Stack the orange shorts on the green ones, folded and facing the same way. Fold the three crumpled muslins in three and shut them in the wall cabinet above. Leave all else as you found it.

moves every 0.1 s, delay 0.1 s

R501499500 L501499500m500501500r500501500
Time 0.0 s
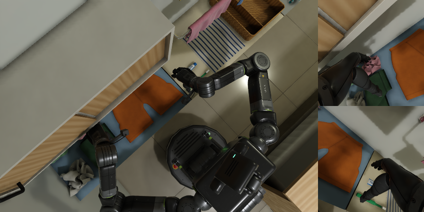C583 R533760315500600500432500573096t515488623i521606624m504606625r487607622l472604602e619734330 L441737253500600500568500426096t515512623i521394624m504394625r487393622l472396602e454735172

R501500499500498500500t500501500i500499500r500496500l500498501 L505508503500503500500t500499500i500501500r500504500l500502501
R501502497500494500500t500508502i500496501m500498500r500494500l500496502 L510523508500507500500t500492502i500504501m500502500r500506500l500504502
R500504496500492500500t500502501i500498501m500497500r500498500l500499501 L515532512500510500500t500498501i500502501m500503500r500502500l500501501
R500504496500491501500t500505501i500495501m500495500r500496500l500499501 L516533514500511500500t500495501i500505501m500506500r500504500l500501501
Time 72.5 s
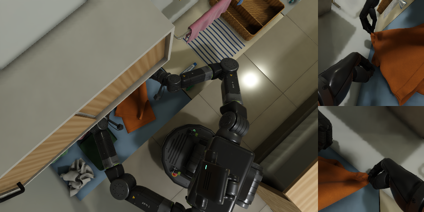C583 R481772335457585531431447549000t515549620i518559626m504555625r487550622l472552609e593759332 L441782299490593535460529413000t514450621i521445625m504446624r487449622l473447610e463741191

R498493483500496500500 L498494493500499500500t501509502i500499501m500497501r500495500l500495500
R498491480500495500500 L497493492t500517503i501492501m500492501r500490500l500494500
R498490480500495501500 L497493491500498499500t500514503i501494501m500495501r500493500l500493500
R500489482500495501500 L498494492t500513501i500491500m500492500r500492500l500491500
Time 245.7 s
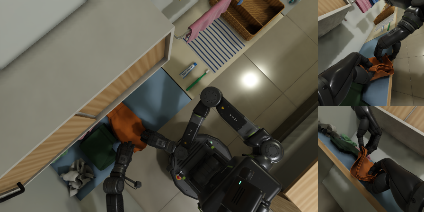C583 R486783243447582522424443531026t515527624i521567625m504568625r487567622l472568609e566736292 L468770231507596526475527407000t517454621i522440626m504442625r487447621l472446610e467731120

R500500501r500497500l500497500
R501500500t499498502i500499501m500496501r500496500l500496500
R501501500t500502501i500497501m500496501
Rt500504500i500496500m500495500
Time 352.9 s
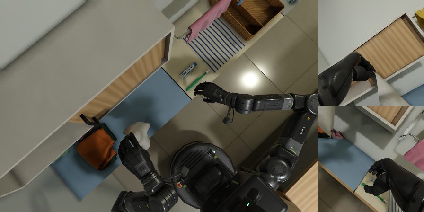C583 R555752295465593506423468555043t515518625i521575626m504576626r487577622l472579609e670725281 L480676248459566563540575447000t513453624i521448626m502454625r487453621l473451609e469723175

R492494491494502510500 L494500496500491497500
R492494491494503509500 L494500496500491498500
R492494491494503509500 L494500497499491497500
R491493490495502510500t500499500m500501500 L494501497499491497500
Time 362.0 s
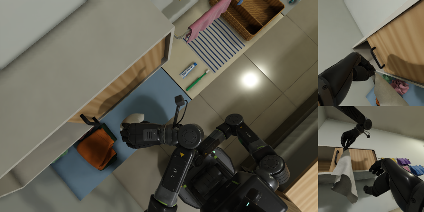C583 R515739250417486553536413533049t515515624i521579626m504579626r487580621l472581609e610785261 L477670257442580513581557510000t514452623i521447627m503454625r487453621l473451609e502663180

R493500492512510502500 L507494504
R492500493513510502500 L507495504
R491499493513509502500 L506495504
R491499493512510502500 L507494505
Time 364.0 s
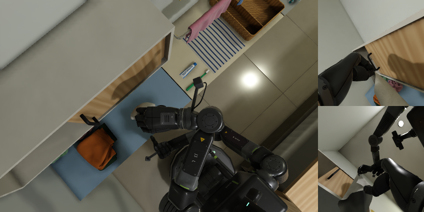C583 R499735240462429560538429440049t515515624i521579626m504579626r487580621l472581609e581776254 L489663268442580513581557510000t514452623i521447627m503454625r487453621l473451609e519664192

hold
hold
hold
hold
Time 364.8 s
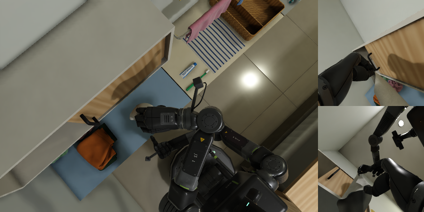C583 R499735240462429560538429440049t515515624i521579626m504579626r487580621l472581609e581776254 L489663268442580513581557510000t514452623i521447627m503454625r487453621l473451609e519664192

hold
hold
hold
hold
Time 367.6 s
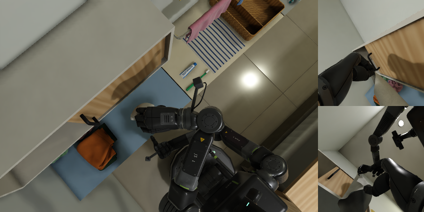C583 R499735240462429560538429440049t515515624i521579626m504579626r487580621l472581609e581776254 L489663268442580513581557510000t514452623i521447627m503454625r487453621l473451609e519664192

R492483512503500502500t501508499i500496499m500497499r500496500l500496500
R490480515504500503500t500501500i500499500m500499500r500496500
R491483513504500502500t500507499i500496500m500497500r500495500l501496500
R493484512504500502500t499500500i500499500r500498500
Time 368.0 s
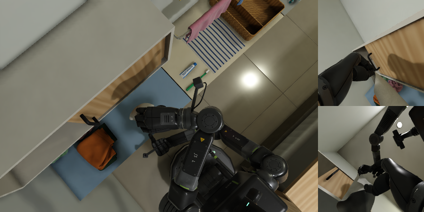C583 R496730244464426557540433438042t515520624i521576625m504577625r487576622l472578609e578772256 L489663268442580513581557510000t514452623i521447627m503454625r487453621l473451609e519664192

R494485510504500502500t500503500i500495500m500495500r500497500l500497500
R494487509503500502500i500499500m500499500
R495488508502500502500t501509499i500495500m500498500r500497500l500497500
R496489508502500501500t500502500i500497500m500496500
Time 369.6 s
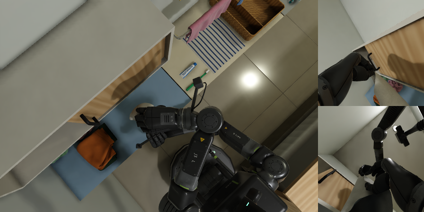C583 R492713253468420551543440433029t515525624i521569625m504569625r487570621l472572609e574762262 L489663268442580513581557510000t514452623i521447627m503454625r487453621l473451609e519664192

R500500501t501513497i499493499m500497499
R500500501t500503500i500496500m500496500l500496500
R500500501t500501501i500496500m500496500r500497500l500496500
Rt499499502i500497501m500496501r500495500l500495500
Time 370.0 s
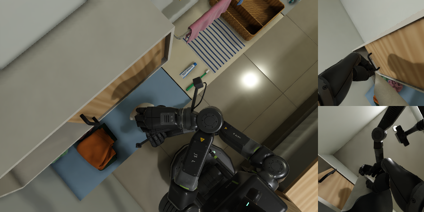C583 R491714254468420551543440433017t515532623i521563625m504565625r487564621l472566609e574762262 L489663268442580513581557510000t514452623i521447627m503454625r487453621l473451609e519664192

R500499500i500496500m500495500r500495500l501496500
R499500501t500504500i500495500m500495500r500495500l501495500
Rt500505500i500494500m500494500r500495500l500495500
R500500500t500505500i500495500m500495500r500495500l500495500
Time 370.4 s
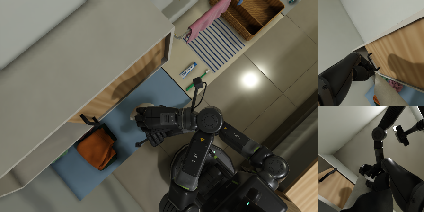C583 R491714254468420551543440433012t515533625i521559625m504560625r487559622l473561609e574762261 L489662268442580513581557510000t514452623i521447627m503454625r487453621l473451609e519664192

Rt500505500i500494500m500495500r500495500l500495500
R501499500t500505500i500494500m500494500r500495500l500494500
Rt500505500i500494499m500495500r500495500l500494500
Rt500506500i500494499m500494500r500495500l500495500
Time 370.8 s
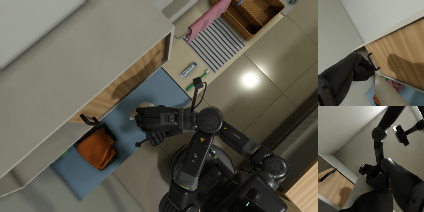C583 R491715255468420551543440433000t515539625i521553626m504553626r487552622l472554609e573762261 L489663268442580513581557510000t514452623i521447627m503454625r487453621l473451609e519664192

Rt500507499m500495499
Ri500496499m500497499
Rt502518493i499491496m501495497
Rt503529487i498485493m501492495
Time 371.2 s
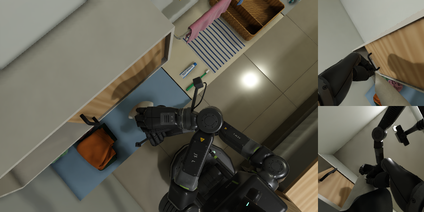C583 R491714255468420551543440433000t514539626i522551626m503550626r487547622l472549609e573762261 L489663268442580513581557510000t514452623i521447627m503454625r487453621l473451609e519664192

Rt505535482i497481491m501490494
Rt505533483
Rm502491496
hold
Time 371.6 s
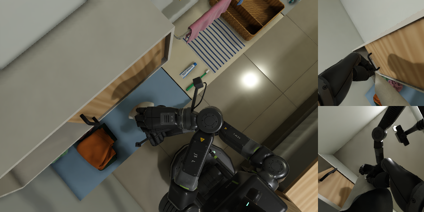C583 R491715255468420551543440433000t513543624i521549625m502548625r487547622l472549609e573762261 L489663268442580513581557510000t514452623i521447627m503454625r487453621l473451609e519664192

hold
hold
hold
hold
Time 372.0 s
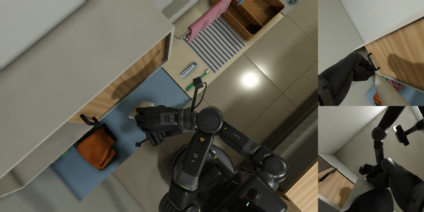C583 R491714255468420551543440433000t512543624i521549625m502549625r487547622l472549609e573762261 L489662268442580513581557510000t514452623i521447627m503454625r487453621l473451609e519664192

hold
hold
R504498498496496500500 L500499498500502500500e497497494
R507497498491492500500 L500499497500504500500
R509497497489491501500 L499499496500505500500
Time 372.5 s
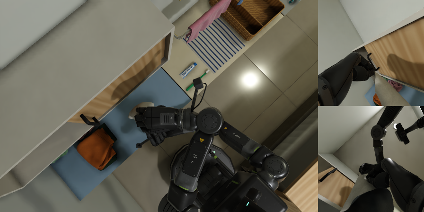C583 R492714255466423553545437437000t512543624i521549625m502548625r487547622l472549609e574762261 L489663268442580514581557509000t514452623i521447627m503454625r487453621l473451609e518664191

R509497497489491501500 L499501496500505500500
R508498499489491500500 L499501496500505500500
R508497500489491500500t506531485 L499501496501505500500
R509497500489491501500 L500502496501506500500
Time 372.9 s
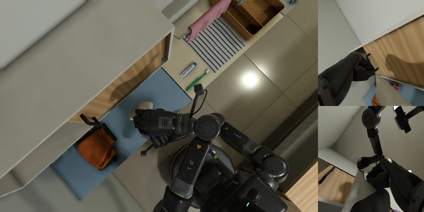C583 R495714255458432560553428455000t512544624i522549625m502549626r487547622l472549609e577766261 L488663267443580518582557503000t514452623i521447627m503454625r487453621l473451609e514662187

R510497500489491501500 L499503495500506499500
R510497501489491501500 L499503495500505499500
R509497501489491501500 L499503496500505500500
R509497502489491500500 L500503496500505500500
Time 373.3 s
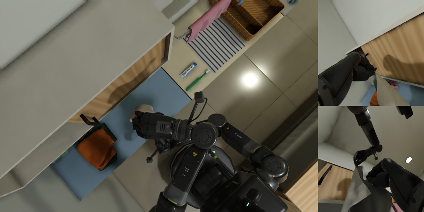C583 R498714255451442564558423475000t512545624i522550625m502549626r487547622l472549609e580770260 L488665266445580523582557496000t514452623i521447626m503454625r487453621l473451609e508661183

R510498502489491500500 L499504495500505500500
R510497502489491501500e507505501 L499504494500505500500
R509497503488491501500 L499504494500505500500
R509497504489491501500 L499504495500505500500
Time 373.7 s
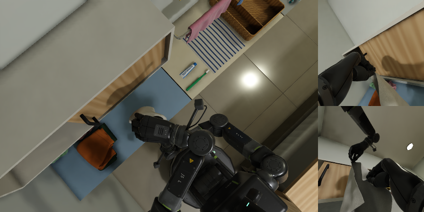C583 R501713256443451566560421494000t512545624i522550626m502549626r487547622l472549609e583773260 L487667264447580527582557491000t514452623i521447626m503454625r487453621l473451609e503662178

R509498504489491501500 L499505495500506500500
R509498505489491500500 L499505495500506500500
R509498505489491500500 L499504494500505500500
R509498506490491497500 L499505494499506500500e490501488
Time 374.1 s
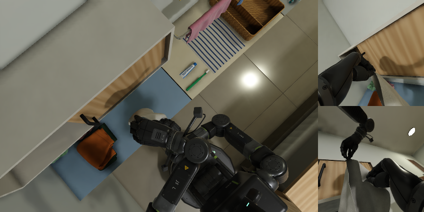C583 R505713259433463564560422518000t512545624i522550626m501550626r487547622l472549609e587775260 L486670262449580532580557483000t514452623i521447626m503454625r487453621l473451609e497663174

R510497507490492494500 L498506494499507499500
R511496508491492492500 L498506494499507499500
R511497509491492492500i497481491 L498507494499507499500
R512498510491492492500e517499511 L498509493499507499500
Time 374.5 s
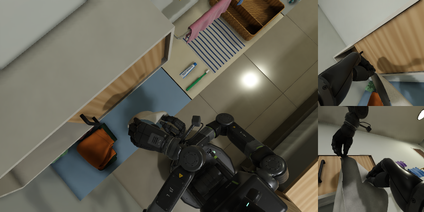C583 R508713261424477560551421534000t512545624i522550626m501550626r487547622l472549609e592778262 L485672261453581535579556476000t513452623i521447626m503454625r487453621l473451609e492664169

R512497510492492492500 L498510493499507499500
R512496511492492492500 L498510492499507499500
R511497511491492492500 L498510492499508499500
R511497511491492492500 L498511492500508499500
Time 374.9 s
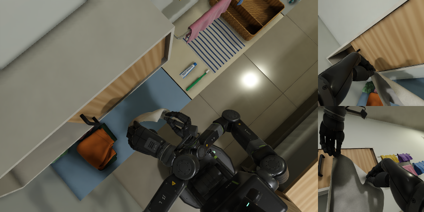C583 R512713266414496551534421551000t513546624i522551626m501550627r487547622l472549609e600777266 L484677258458582539576555466000t513452623i521447626m502454625r487453621l473451609e486667163

R511497510492493492500t506528485 L498512492500507500500
R511497510492493492500 L499512492499507500500
R510497510491492492500e513488516 L499512492499507499500e489508485
R508497509491492491500 L499512492499507499500
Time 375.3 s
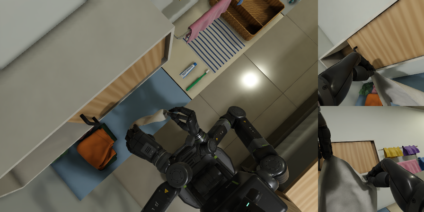C583 R516713270410510542521425562000t513547623i522551626m501550627r487547622l472549609e606775271 L483682255462583542573554459000t513452623i521447626m502454625r487453621l473451609e480671157

R507497507492492491500 L499512492499507499500
R506497506494491491500 L499512493499508499500
R505497505496490490500 L499512493499507499500
R504497505498490490500 L499512493498507499500
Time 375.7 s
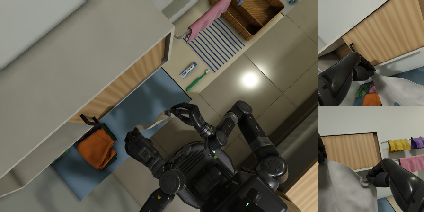C583 R519713274408528527500431573000t513547623i522551626m501550626r487547622l472549609e611769277 L483689252469584545568552449000t513452623i521447626m502454625r487453621l473451609e475675151

R504497505499490490500 L500512493498507498500
R504498505499490490500 L500512493499507498500
R504498505498490490500 L500512493499506499500
R504497505498489490500e521475513 L500514493498506499500
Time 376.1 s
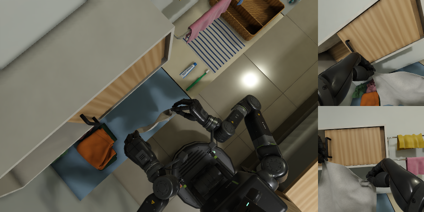C583 R520713275410542512479434573000t513547623i523551626m501550627r487547622l472549609e619761284 L483694249475585546564550441000t513452623i521448626m502453625r487453621l473451609e471680146

R503497504499489490500 L500514493498507498500
R503498504499490490500 L500513493498507498500e494510487
R502498504499490489500 L500514493499507498500e495510487
R502497504499489490500 L501514494499507499500
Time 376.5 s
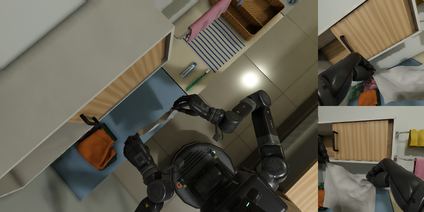C583 R521713277417556498459441569000t513548623i523552626m501550627r487547622l472549609e627752288 L483701247482587545559547434000t513452623i521448626m502453625r487453621l473451609e469685141

R502498503499489490500 L500514494499507499500
R501497503499490490500 L501514494499507498500
R500497502499490490500 L501515493498506498500
R500498501498490490500 L501515493498506498500
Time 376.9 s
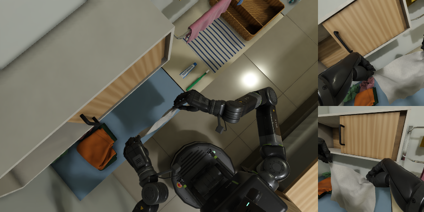C583 R522712278427567485440449562000t513548623i523552626m501551627r487547622l472549609e630743291 L483707244488588545553544428000t513452623i521448626m502453625r487453621l473451609e466690135

R500498501498490490500 L501514494499506499500
R500498501499494494500 L501508496499504499500
R501499500500498498500
R501499499 L501499499
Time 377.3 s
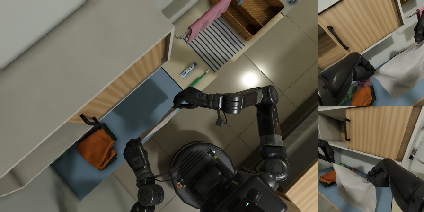C583 R522712279437574476428458556000t513548623i523552626m501551627r487547622l472549609e629738292 L483712243493589544549542423000t513452623i521448626m502453625r487453621l473451609e465694132

hold
hold
hold
hold
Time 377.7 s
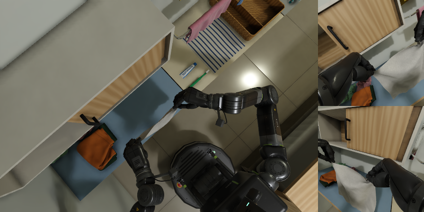C583 R522712279437574476428458555000t513548623i523552626m501551627r487547622l472549609e629738292 L483712243493590544549542423000t513452623i521448626m502453625r487453621l473451609e465694132

hold
hold
hold
hold
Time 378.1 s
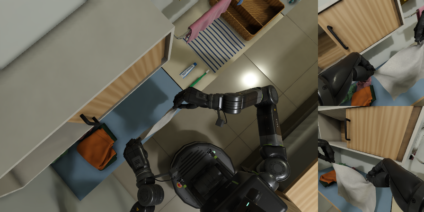C583 R522712279437574476428458555000t513548623i523552626m501551627r487547622l472549609e629738292 L483712243493590544549542423000t513451623i521448626m502453625r487453621l473451609e465694132

hold
L501500499
hold
hold
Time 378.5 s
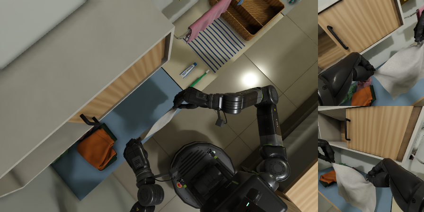C583 R522712279437574476428458555000t513548623i523552626m501551627r487547622l472549609e629738292 L483712243493590544549542423000t513452623i521448626m502453625r487453621l473451609e465694132

hold
hold
hold
hold
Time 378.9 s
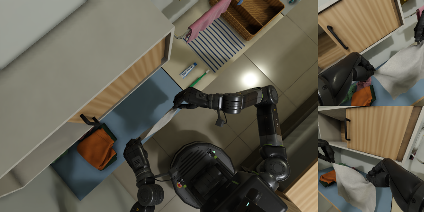C583 R522712279437574476428458555000t513548623i523552626m501551627r487547622l472549609e629738292 L483712243493590544549542423000t513452623i521448626m502453625r487453621l473451609e465694132

hold
hold
hold
hold
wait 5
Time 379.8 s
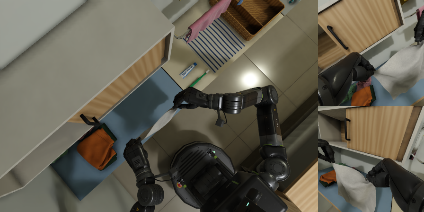C583 R522712279437574476428458555000t513548623i523552626m501551627r487547622l472549609e629738292 L483712243493590544549542423000t513452623i521448626m502453625r487453621l473451609e465694132

hold
hold
hold
hold
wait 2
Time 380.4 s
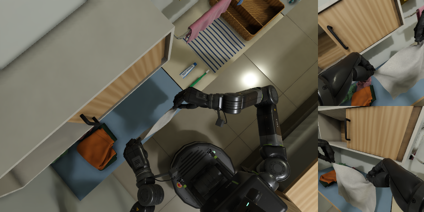C583 R522712279437574476428458555000t513548623i523552626m501551627r487547622l472549609e629738292 L483712243493590544549542423000t513452623i521448626m502453625r487453621l473451609e465694132

hold
hold
hold
hold
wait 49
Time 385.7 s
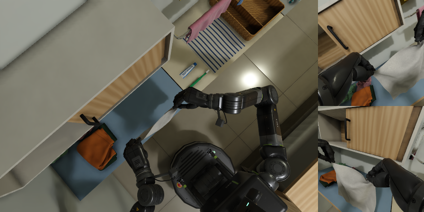C583 R522712279437574476428458555000t513548623i523552626m501551627r487547622l472549609e629738292 L483712243493590544549542423000t513452623i521448626m502453625r487453621l473451609e465694132

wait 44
R510503491498500499500 L509501490499500499500
R518507482496500498500 L517503481497499498500e502496491
R522509479496501497500 L520504477496499498500e503495491
R520511480496501497500 L518506479496499498500e503496494
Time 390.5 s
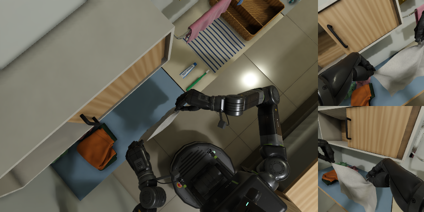C583 R524714276438574474428459556000t513548623i523552626m501550627r487547622l472549609e632739292 L485713240494590543550540423000t513452623i521448626m502453625r487453621l473451609e465694130

R516513484495500497500 L515509483496499497500
R512514488495500497500 L512510487495499497500
R508515492496500496500 L507511491495499497500
R505516495496500496500 L504512495496499497500
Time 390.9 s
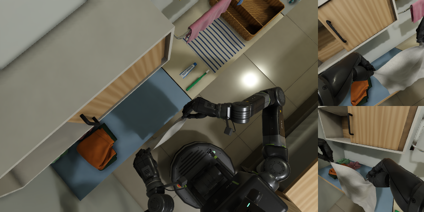C583 R533720268441575470427467560000t513548623i523552626m501550627r487547622l472549609e638740291 L493717231497593537553533422000t513451623i521448626m502453625r487453621l473451609e466693127

R503519497497500497500 L502517498496499497500
R501523499497500497500 L501521499496500498500
R500526500497500497500 L501525500497500498500
R500527500498500497500 L500528500497500498500e497508503
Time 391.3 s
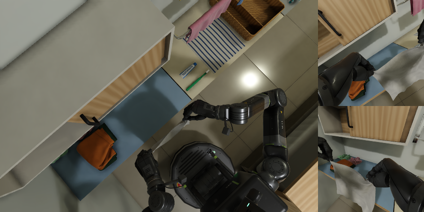C583 R534728267445576466426474561000t513548623i523552626m501550627r487547622l472549609e641743290 L494725230500595531555526420000t513451623i521448626m502453625r487453621l473451609e465695129

R500527500498500497500 L500528500497500498500e498506503
R500526500498500497500 L500527500497500498500
R500523500498500497500 L500523500497500498500
R499518501498500497500 L499519501497500498500
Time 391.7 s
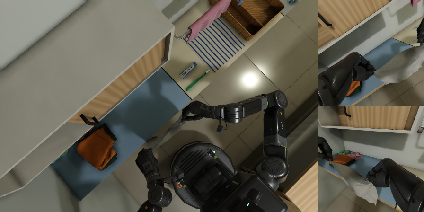C583 R534740267448577463424479562000t513548623i523552626m501550627r487547622l472549609e644748287 L494737230503596527555521419000t513451623i521447626m502453625r487453621l473451609e464698130

R497513503498501498500 L497513503498500499500
R494509506 L494510506499500499500
R489507511499500499500 L489507512499500499500
R485505516 L485506516
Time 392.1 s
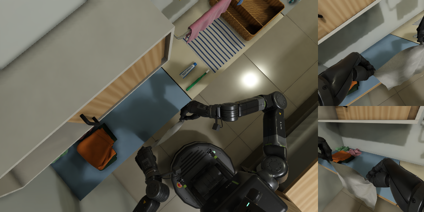C583 R532747269450578461424483563000t513548623i523552626m501550627r487547622l472549609e644750287 L493744232505597523556517419000t513451623i521447626m502453625r487453621l473451609e463701132

R483504519500500499500e486500503 L482505519499500500500
R482505520500500499500e485499503 L481504521499500500500
R482504520499500499500 L481504521
R483506519 L482505520500500499500
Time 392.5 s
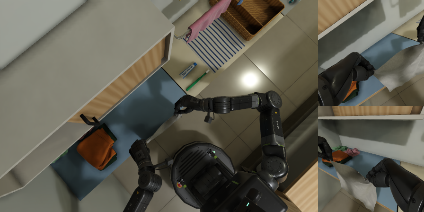C583 R525750277452578460423485563000t513548623i523552626m501550627r487547622l472549609e638751288 L485747240506597521556514418000t513451623i521447626m502453625r487453621l473451609e462702137

R484506517 L483507518e500501512
R485508515501501501500 L484508516501500501500e500501510
R487509514502501502500 L486509514502500502500e499507509
R488510514 L487511514e499509511
